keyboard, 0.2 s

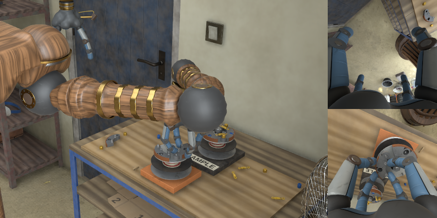R 85 763 1294, 4 100 5, -36 -3 93, 49, tips 0 -34 180, 29 1 177, 1 35 179, -31 0 178. L -386 587 1787, 0 100 0, 87 0 -50, 195, tips 0 110 179, 110 0 179, 0 -110 179, -110 0 179. Camera 900, 1 43 90, 100 -2 0

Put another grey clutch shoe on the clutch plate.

R> f1 x15 thumb 0 -6 2 index 1 3 1 middle 3 7 3 ring -5 -2 2
